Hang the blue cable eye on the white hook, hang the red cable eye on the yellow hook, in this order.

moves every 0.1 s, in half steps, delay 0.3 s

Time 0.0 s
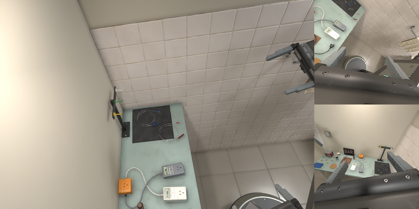C552 R576616359405529485476467591110e667611423 L546646280504573568588465532110e554607167

hold
B500500503
B500500510
B500500521
B500500532
L499500497 B500500542
R497500497 L499500496 B500500551
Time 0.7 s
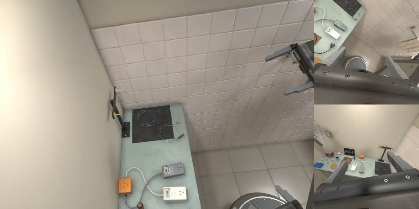C552 R575617358406529483474467591110e665611423 L546646278503573568587465534110e555607166

B500500559
B500500567
B500500572
B500500576
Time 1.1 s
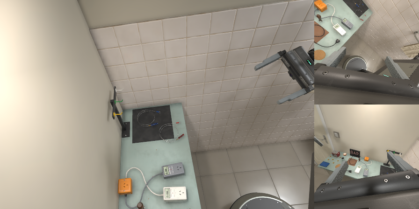C552 R565617349409529471462467587110e648611425 L547646265494573568582465545110e569607157

R501500498 B500500579
B500500581
B500500582
B500500581
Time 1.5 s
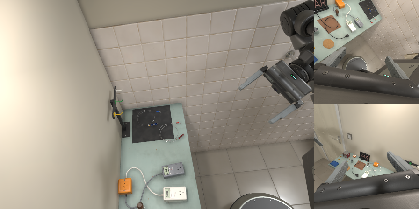C552 R551617330417529452444467576110e617611423 L552646245479573565571465562110e596607144

B500500578
B500500574
B500500568
B500500561
